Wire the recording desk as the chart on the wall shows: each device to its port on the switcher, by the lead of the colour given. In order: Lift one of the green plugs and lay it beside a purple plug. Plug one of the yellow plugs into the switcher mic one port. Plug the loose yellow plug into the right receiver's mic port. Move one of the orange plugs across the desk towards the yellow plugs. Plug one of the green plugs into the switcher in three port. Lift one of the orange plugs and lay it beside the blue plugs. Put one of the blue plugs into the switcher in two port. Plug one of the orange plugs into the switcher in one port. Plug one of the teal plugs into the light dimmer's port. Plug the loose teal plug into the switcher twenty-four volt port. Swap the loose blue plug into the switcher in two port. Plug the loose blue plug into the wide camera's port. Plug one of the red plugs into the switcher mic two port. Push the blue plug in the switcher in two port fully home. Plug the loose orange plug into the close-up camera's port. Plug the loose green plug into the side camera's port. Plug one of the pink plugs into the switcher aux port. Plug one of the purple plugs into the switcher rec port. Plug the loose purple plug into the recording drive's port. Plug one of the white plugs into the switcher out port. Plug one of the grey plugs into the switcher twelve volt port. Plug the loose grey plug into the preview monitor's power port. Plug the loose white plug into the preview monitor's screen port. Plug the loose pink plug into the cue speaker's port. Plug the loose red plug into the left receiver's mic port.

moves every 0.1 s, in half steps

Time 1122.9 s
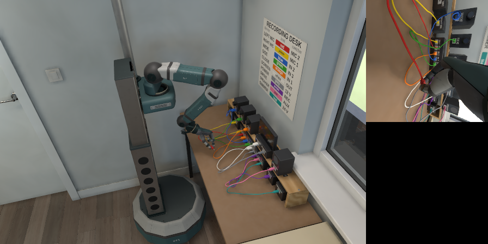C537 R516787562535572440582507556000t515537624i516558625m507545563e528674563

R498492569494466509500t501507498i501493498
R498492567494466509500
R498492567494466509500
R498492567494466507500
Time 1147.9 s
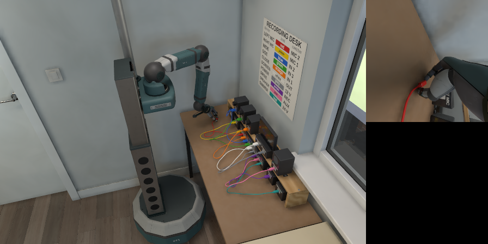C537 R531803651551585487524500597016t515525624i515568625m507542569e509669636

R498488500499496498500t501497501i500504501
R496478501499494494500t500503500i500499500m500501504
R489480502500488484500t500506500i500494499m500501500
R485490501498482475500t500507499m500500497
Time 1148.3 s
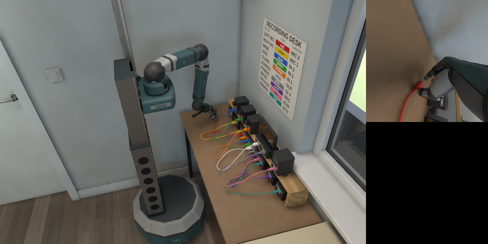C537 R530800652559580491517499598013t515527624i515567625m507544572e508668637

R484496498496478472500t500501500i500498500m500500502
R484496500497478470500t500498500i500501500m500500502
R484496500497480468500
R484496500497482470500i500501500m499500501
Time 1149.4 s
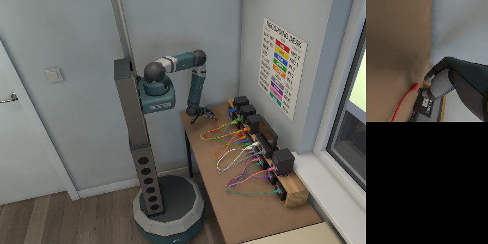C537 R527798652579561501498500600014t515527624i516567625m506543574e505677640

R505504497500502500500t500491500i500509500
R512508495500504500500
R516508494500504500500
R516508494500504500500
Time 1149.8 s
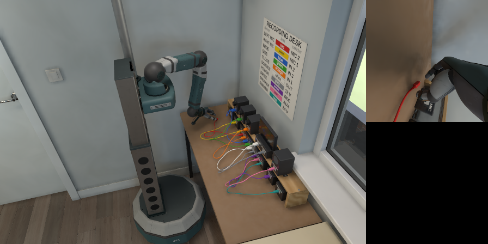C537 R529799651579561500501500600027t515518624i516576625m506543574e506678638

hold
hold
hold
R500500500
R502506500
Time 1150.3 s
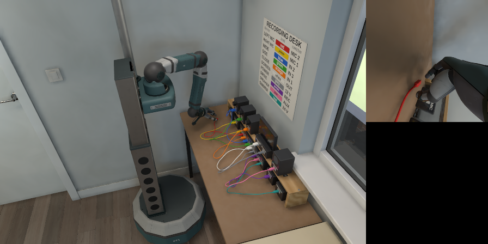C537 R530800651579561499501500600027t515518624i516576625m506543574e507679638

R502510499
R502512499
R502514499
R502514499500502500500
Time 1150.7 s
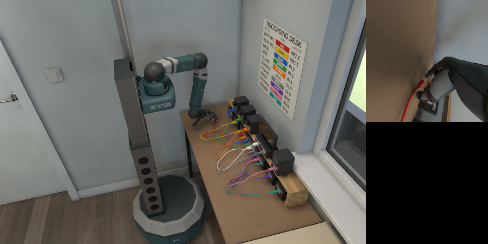C537 R530803651579561499502500600027t515518624i516576625m506543574e507681637

R502512499
hold
R500502500
hold
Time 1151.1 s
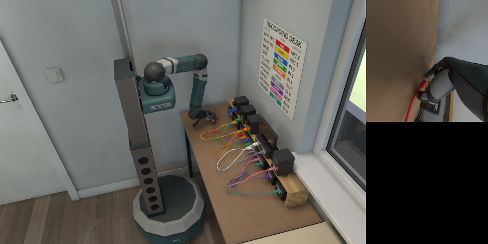C537 R531804651579561498502500600027t515518624i516576625m506543574e507682637

hold
hold
hold
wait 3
Rt500505500i500496500
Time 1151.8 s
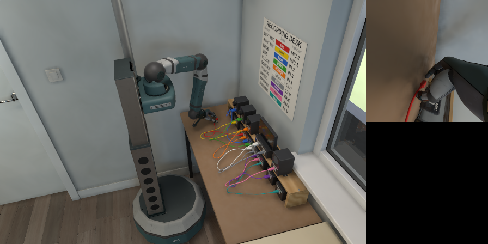C537 R531804651579561498502500600027t515518624i516576625m506543574e507682637

Rt501509499i501492499m501500497
Rt501513498i501488498
Rt501511498i501490498m500500497
Rt500505500i500496500m500500497
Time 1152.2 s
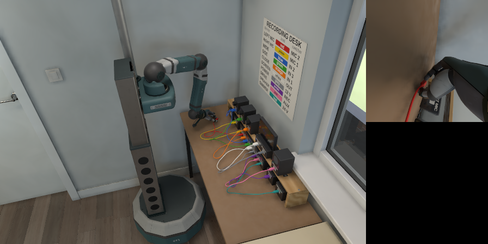C537 R531804651579561498502500600011t516529623i516566624m507543571e507682637

Rt500499501i499502501m500500497
Rt500499501i500501501m500500497
Rt500501500i500499500m500500497
Ri500498500m500501498
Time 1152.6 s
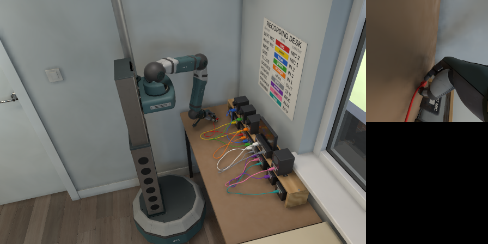C537 R531804651579561498502500600011t515529623i516567625m506543567e507682637

Rt500502500
Ri500498500
Rt500502500i500498500
Rt500502500i500497500
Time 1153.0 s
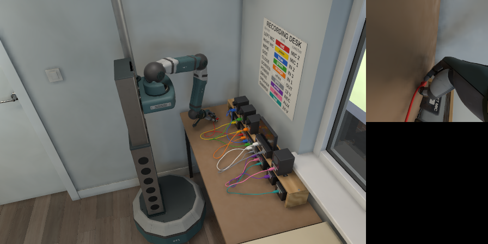C537 R531804651579561498502500600010t515530623i516565625m506544566e507682637

Rt500502500
Rt500503500
Ri500497499
Rt500503499
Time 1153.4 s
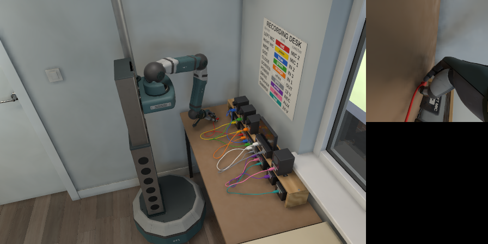C537 R531804651579561498502500600008t515532624i516564625m506544566e507682637

Ri500497499
Ri500498500
Rt500501500
hold
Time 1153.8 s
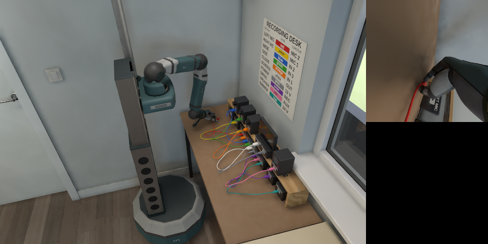C537 R531804651579561498502500600006t515533623i516563625m506544566e507682637

Ri500499500
Rt500499500i500501500
Ri500502500
hold
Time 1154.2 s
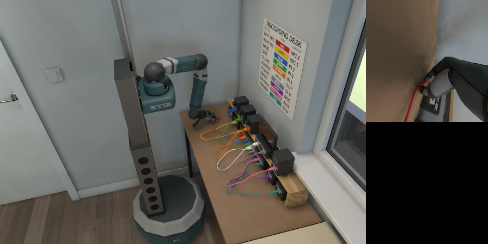C537 R531804651579561498502500600007t515532623i516564625m506544566e507682637

hold
Rt500497500i500503500
hold
hold
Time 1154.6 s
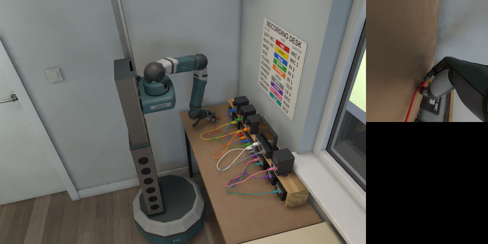C537 R531804651579561498502500600010t515530623i516566625m506544566e507682637

hold
hold
hold
Rt500495500i500504500m500500501
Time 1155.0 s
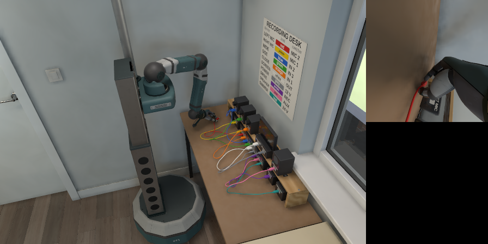C537 R531804651579561498502500600012t515529623i516567625m506544566e507682637

Rt500493500i499506500m500499504
Rt500493501m500500506
Ri500503501m500500506
Rt500496501i500503501
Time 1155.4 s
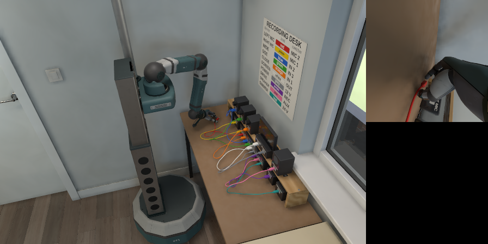C537 R531804651579561498502500600022t515521624i515573625m506544572e507682637

hold
Rm500500501
Rt501499500
hold
Rt501499500
hold
R502500500
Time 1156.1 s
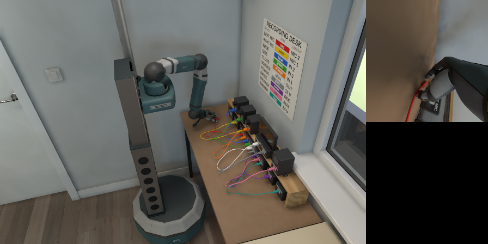C537 R531804651579561498502500600025t515519624i515575626m506544574e507682637

R503500503t501499500
R503500505
R503500505t501499500
R505500505500500500500
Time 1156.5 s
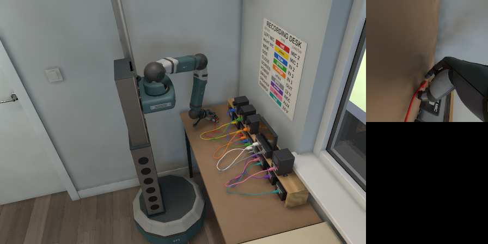C537 R532804651579561498502500600027t515518624i515575626m506544574e507682637

R505502505
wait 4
Rt501501500
hold
Ri500501499
hold
R500500502t502502500
R501500502
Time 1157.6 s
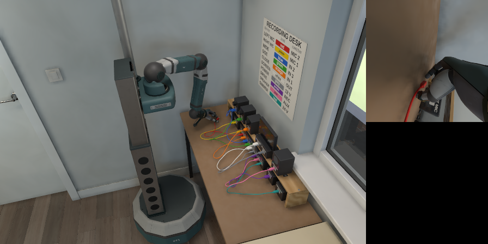C537 R532804652579561498502500600027t515518624i515576625m506544574e507682637

R503500503i500500501
R505500505
hold
R501502502
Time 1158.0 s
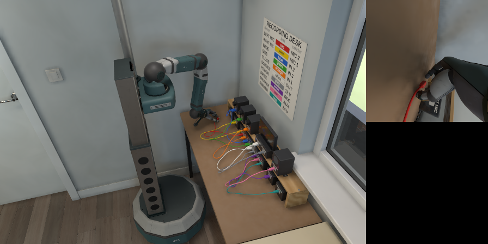C537 R533804653579561498502500600027t515518624i515576626m506544574e507682637

Rt501504500i500496500
Rt501505499i501494499
Rt501512498i501488498m500500498
Rt502517496i502483496m500500497
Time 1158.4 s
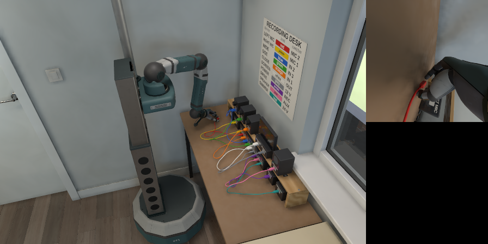C537 R533804653579561498502500600022t515521624i515572625m506544574e507682637

Rt502515497i502485497m500500497
R500500500t501510498m500500497
Rt500503500i500497500m500500497
Rt500503500i500497499m500500497
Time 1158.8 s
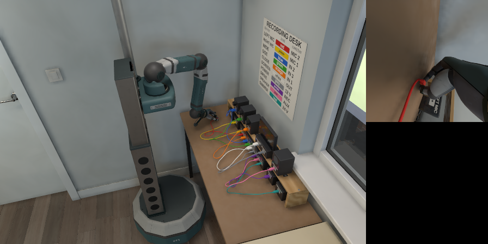C537 R533804653579561498502500600003t516534622i517560623m507544569e507682637

Rt500501500i500499500m500500497
Rt500498500i500503500m500500497
Rt500503500i500498500m500500497
Rm500500497
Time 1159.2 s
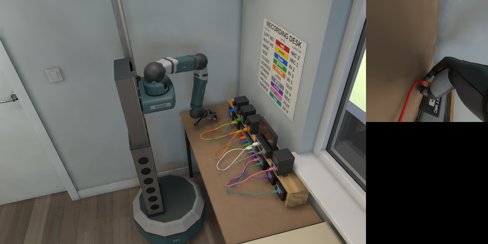C537 R533804653579561498502500600005t515533623i516561623m507544565e507682637

Rm500501498
Ri500496500m500501498
hold
Rt501504499i501495499
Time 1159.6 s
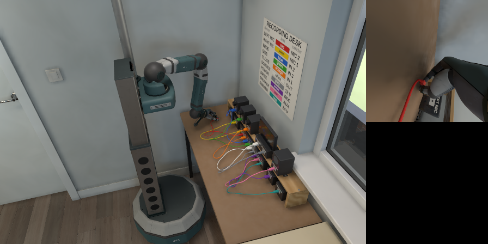C537 R533804653579561498502500600004t515534623i516560624m507545563e507682637

Rt501505499
hold
Rt500506499i500494498
R498500500t500508498i501491497
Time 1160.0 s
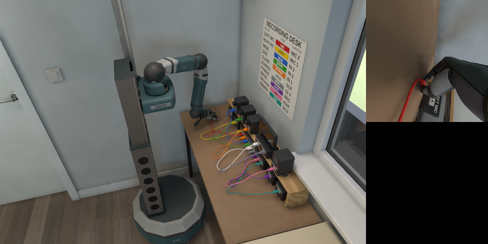C537 R533804653579561498502500600003t515534623i516560624m507545562e507682637

R489492504500498502500t500507498i501493498
R475484510499496504500t501504499i501495499
R459486515501492506500
R448494518500490508500i501494498
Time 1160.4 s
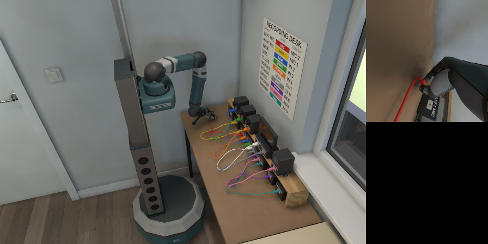C537 R528802655577563501499500600003t515535623i516560625m507545562e505679640

R442496521500490508500t500505499i501493498
R442496521500490508500
R440498520500490510500
R439498522500488510500
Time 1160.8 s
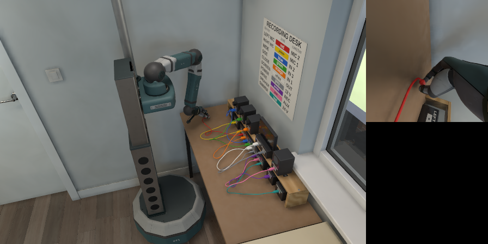C537 R515801659573568507491500600003t515534624i516559625m507545562e498677646

R439498522500488510500
R439498522500488510500
R440498520498488510500
R444498519498488510500
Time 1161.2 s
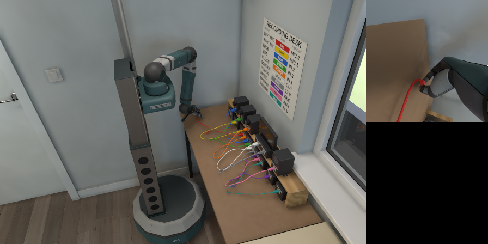C537 R503801664567573512483500598003t515534624i516559625m507545562e490675652

R465500510498494508500
R489500495499502506500
R514502483499508504500
R532502477500512502500
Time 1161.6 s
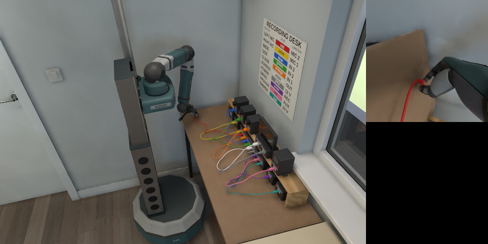C537 R499801663564576511483500598003t515534624i516559625m507545562e488674653

R541502475500514500500
R541500473500516500500
R542502471500516500500
R544502471500516500500
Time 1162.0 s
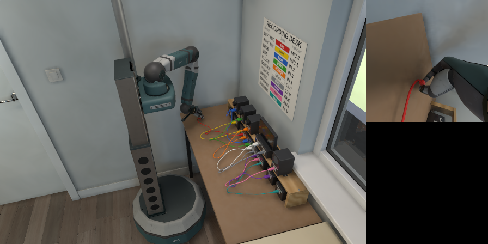C537 R508802658564577504493500600003t515534624i516559625m507545562e495675649

R544502471500514500500
R543500473500514500500
R541502473500514500500
R539502476500512500500
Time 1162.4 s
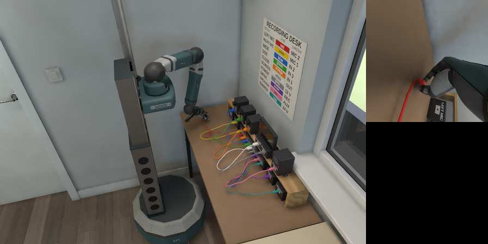C537 R517802652564577498504500600003t515534624i516559625m507545562e502674643

R533504481500510500500
R528504486500508500500
R524504487500506500500
R521502489500506500500
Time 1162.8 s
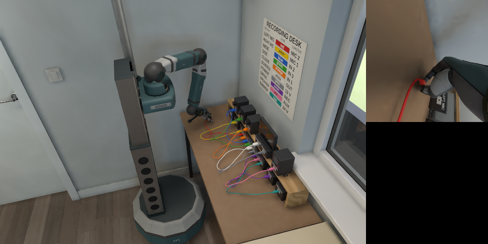C537 R523803649564577494510500600003t515534624i516559625m507545562e506675639

R523502491500506500500
R523504491500506500500
hold
hold
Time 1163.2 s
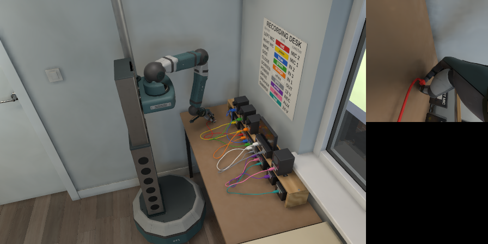C537 R526803647564577491514500599003t515534624i516559625m507545562e508675637

R500502498t500508498i501492498
Rt501510497i502490497
Rt501511496i502488496
Rt501512496i502486495
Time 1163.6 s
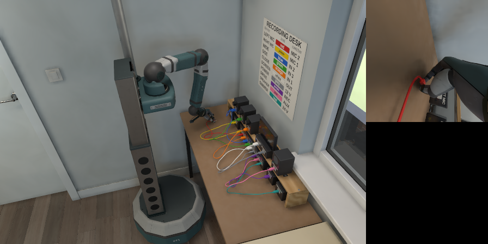C537 R527803647564577491514500599001t515536623i516559625m507545562e508675637

Rt501513496i502484494
Rt501514495i503483493
hold
hold
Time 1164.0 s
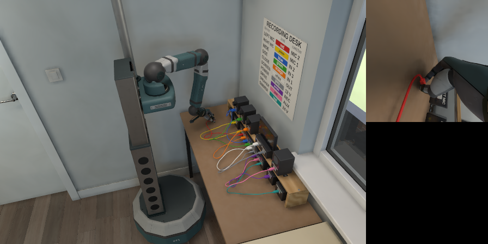C537 R527803647564577491514500599000t515536623i516559625m507545562e508675637

R495480497
R486460490496498499500
R470446470490494500500t500511497i502486495
R458444451484492498500t500510497i502487496
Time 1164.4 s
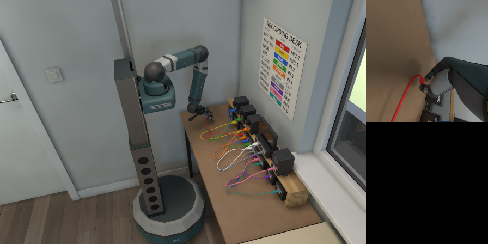C537 R523796644564576490511503599000t515536623i516559625m507545562e508668637

R456446436482492500500t500508498i502489497
R459454424482496500500t500510497i502487496
R469462414484504500500t501512496i503485494
R483472408488512499500t501514495i503484493
